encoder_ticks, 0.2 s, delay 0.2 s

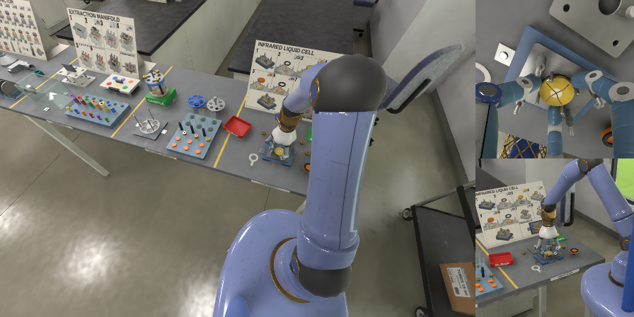R joints -15 32 -7 110 6 38 102, 489 74 35, 0 0 -100, -13 -99 0, 40, tips 0 -26 147, 26 15 146, -25 15 146. Torso joints 529. Base. Camera 7 164 703, 52 10 -85, 18 -98 0
1874,2413,1968,3304,2122,2480,3208,40,0,-26,147,26,15,146,-25,15,146,529,0,0,2048

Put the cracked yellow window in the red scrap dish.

1875,2414,1969,3305,2123,2479,3206,21,0,-13,142,11,6,141,-10,6,140,529,0,0,2048
